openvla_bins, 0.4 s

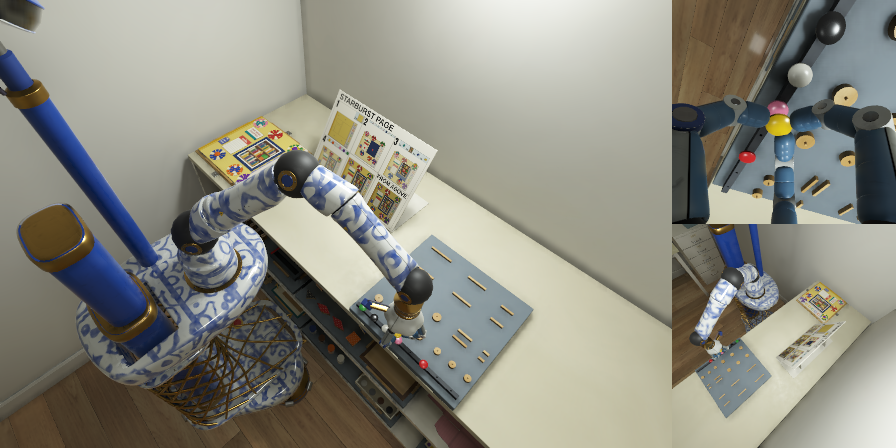R 159 280 951, 0 62 79, 73 -54 42, 17, tips 0 -22 133, 12 7 132, -12 7 133. Base. Camera 983, 0 -62 -79

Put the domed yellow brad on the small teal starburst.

128 128 128 128 128 128 4 128 128 128 128 128 128 128 128 128 128 202 128
